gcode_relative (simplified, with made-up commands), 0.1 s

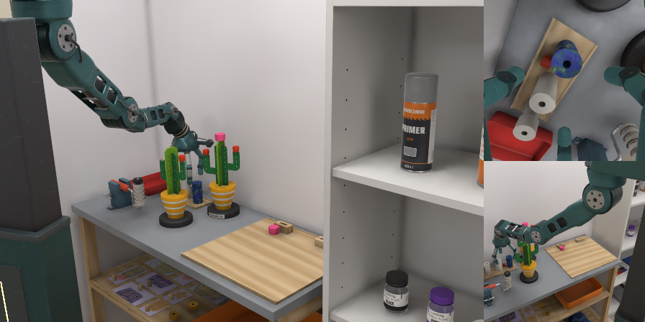R 655 -45 105, 0 0 -100, -90 45 0, 99, tips 0 -58 153, 50 29 153, -50 29 152. Base. Camera -993 -877 724, 89 34 -30, 35 -94 -3

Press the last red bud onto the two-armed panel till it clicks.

G91 G1 X-0.1 Y0.0 Z-1.8 A0.0 B0.0 C0.0 S99.5
